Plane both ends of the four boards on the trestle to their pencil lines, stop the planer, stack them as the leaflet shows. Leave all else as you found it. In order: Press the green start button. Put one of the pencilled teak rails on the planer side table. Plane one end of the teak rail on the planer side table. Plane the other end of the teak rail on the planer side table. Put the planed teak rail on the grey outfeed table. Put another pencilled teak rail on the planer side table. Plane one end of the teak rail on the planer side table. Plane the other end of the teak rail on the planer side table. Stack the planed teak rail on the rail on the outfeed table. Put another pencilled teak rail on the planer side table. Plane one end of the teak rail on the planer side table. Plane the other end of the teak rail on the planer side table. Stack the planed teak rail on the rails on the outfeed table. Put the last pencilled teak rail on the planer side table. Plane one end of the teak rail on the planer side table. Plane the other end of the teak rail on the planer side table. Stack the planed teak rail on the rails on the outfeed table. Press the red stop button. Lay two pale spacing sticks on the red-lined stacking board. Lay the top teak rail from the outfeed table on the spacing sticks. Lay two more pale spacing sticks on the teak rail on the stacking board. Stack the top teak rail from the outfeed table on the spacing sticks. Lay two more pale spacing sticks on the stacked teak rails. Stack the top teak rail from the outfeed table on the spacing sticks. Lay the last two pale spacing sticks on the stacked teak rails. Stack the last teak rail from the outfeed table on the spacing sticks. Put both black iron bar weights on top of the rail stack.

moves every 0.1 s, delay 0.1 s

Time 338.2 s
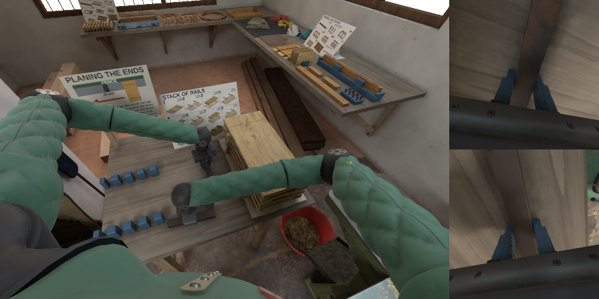C549 R466701325500600500522500402030e589619333 L476701395500600500410500457030e371584362 E516549

R501480499 L500479499
R500463499 L502462499
R500449498e501477511 L502448498e494479501
R500455497e500479510 L502454498e496481501
R500469498e500486507 L501467499e499489501
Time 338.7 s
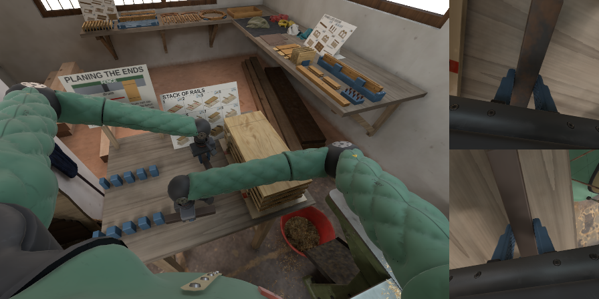C549 R467686325500600500522500402030e590613335 L476686394500600500410500457030e367578360 E516549

R500485499e499494503 L501484499e502498502
R500492500e499498501 L501492500e503501502
Re499499500 Le504501502
hold
hold
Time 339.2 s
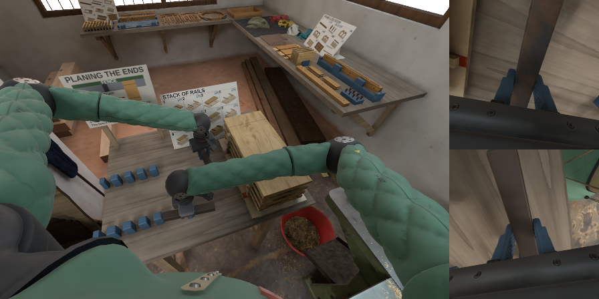C549 R466682325500600500522500402030e590609336 L476682395500600500410500457030e366575359 E516549

hold
R501495497 L501494498
R501495497 L501494498
hold
L501495498
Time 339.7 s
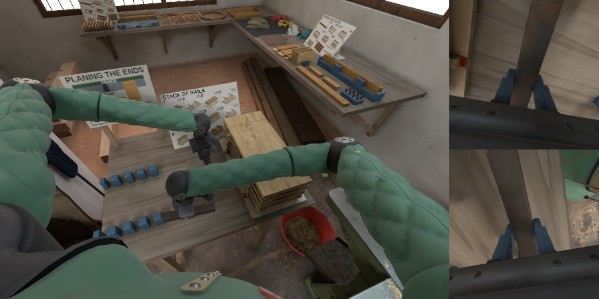C549 R467681324500600500522500402030e590610336 L476681394500600500410500457030e366575360 E516549

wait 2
R509488501501501499500 L501488505501505500500
R518480504501502498500 L500480512502511500500
R530470508501503498500 L500470521503518500500
R539463510501503497500 L501465527503523500500e505484506
R543459512501503496500 L502461530503525501500e506482507
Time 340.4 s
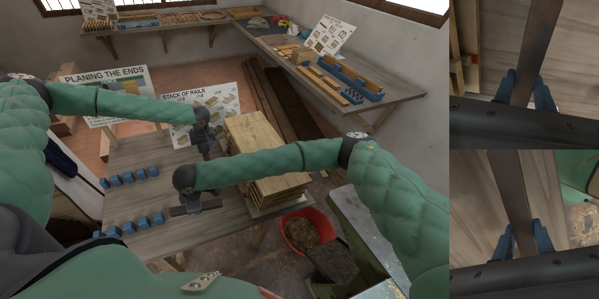C549 R476673327503600501519501402030e597605337 L476674401501600503403501477030e366572360 E516549

R544461512501503496500 L502462529504525501500e506486506
R544463514501502497500 L506465526503525500500e510488508
R545466515501501497500 L512467525503525500500e514487511
R547469518e543470488 L521470521502525500500e523490515
R549474519500499499500e544473483 L529474516501525501500e528494518
